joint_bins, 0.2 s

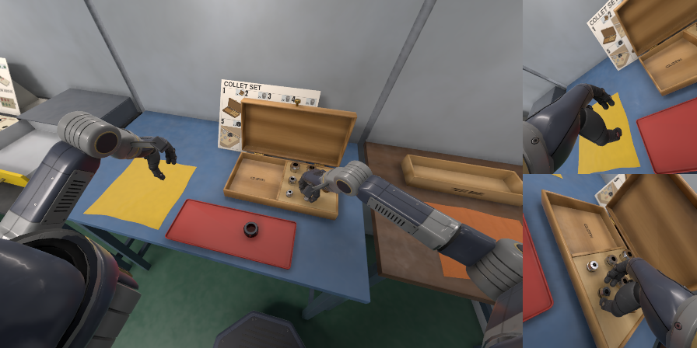R joints 32 65 -91 84 53 -51 21, 550 -40 63, 0 0 -100, 80 60 0, 30, tips 15 24 124, 24 69 125, 6 70 125, -10 40 63, -22 40 56. L joints 88 64 -68 114 58 -85 22, 430 390 214, 0 0 -100, -99 -15 0, 47, tips 15 -16 124, 24 -78 126, 7 -78 125, -10 -40 66, -21 -39 59. Torso joints 648. Base. Head 14 49. Camera 109 20 646, 64 16 -75, 24 -97 0

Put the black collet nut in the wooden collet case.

129 132 132 132 132 122 128 80 128 128 128 128 128 128 128 128 128 128 128 129 128 128 129 128 128 128 128 128 128 128 126 128 128 128 128 128 128 128 128 128 128 128 128 128 128 128 128 128 128 128 128 128
